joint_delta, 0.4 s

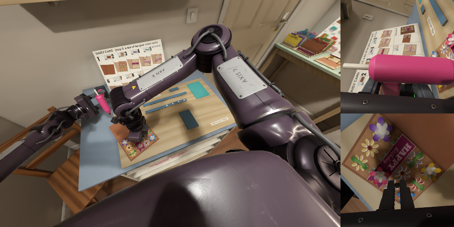R joints 101 8 -113 103 -67 5 120, 392 16 53, 0 0 -100, 89 -45 0, 9. L joints 57 52 -79 78 1 34 -14, 659 137 144, 51 -85 -11, -21 0 -98, 48. Torso joints 699. Base. Head -23 55. Camera 123 -26 599, 53 -22 -82, -38 -92 0

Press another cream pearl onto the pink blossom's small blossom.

R495456508508500494547497 L501500500500500499500499 B500500500
